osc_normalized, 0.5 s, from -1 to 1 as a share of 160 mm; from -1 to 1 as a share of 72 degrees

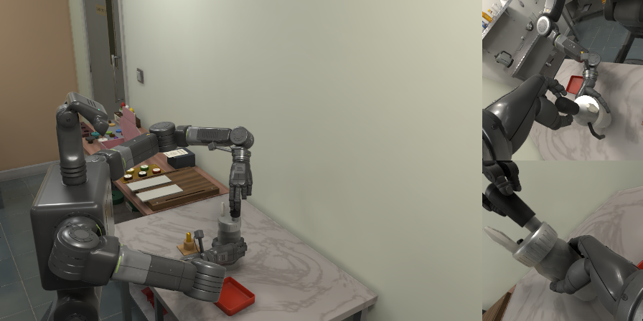R 450 233 102, 23 96 -17, 97 -23 0, 73, tips 15 4 124, 20 92 125, 3 93 125, -13 94 122, -28 93 108. L 467 213 265, 0 -1 -100, 22 97 0, 44, tips 15 -17 125, 24 -76 126, 7 -76 125, -10 -40 66, -21 -39 60. Base. Camera 203 -1186 1021, 18 90 -39, 98 -19 2

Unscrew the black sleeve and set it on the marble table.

[0.002, -0.001, 0.000, 0.000, 0.000, 0.000, -0.22, 0.000, 0.000, 0.000, 0.000, 0.000, 0.000, 0.000, 0.000, 0.000, 0.000, 0.000, 0.000, -0.006, -0.006, 0.000, -0.003, -0.003, -0.003, 0.001, 0.002, -0.775, 0.09, 0.000, 0.000, 0.000, 0.000, 0.000, 0.000, 0.000, 0.000, 0.000, 0.000, 0.000, 0.000, 0.000, 0.000, 0.000, 0.000, 0.000, 0.000]
